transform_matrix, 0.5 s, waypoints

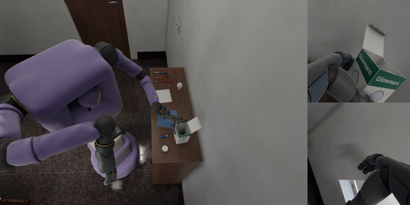R 493 -119 1372, -26 -34 -91, 89 -45 -9, 83, tips 17 -11 104, 26 92 107, 7 92 107. L 573 304 1147, 82 -51 -28, -53 -85 0, 65, tips 17 -1 106, 26 -81 107, 7 -81 107. Camera 714 -84 2015, -38 41 -83, 73 68 0
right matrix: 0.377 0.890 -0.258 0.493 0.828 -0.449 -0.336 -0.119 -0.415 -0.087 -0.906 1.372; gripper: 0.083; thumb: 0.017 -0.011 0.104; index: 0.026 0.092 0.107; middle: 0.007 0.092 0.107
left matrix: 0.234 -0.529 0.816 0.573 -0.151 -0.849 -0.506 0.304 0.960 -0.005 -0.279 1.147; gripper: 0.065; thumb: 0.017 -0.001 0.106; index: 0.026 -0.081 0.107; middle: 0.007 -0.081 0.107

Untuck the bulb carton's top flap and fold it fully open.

right matrix: 0.377 0.889 -0.258 0.493 0.828 -0.449 -0.336 -0.119 -0.415 -0.087 -0.906 1.372; thumb: 0.017 -0.012 0.104; index: 0.026 0.092 0.106; middle: 0.007 0.092 0.106
left matrix: 0.232 -0.528 0.817 0.579 -0.151 -0.849 -0.506 0.319 0.961 -0.006 -0.276 1.117; gripper: 0.050; thumb: 0.018 -0.016 0.106; index: 0.026 -0.069 0.106; middle: 0.007 -0.076 0.107
